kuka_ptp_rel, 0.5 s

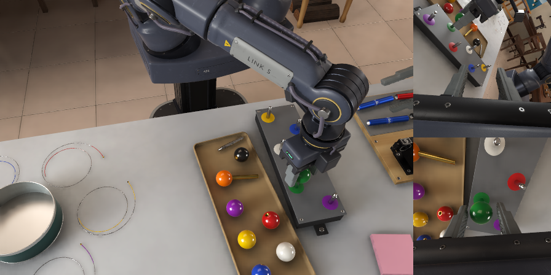R joints -9 62 22 51 -38 80 -156, 617 -50 85, -1 0 -100, -13 99 0, 45. L joints 27 58 41 52 10 94 -49, 571 154 185, -23 -88 -42, -68 -16 72, 45. Torso joints 428. Camera 870 -350 664, -56 22 -80, 37 93 0

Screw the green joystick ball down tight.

R: PTP_REL {A1 0.04, A2 0.11, A3 0.37, A4 -0.20, A5 -0.46, A6 0.38, A7 -4.16}
R: GRIP(0.3)
L: PTP_REL {A1 0.04, A2 -0.04, A3 0.01, A4 0.07, A5 0.01, A6 -0.02, A7 -0.02}
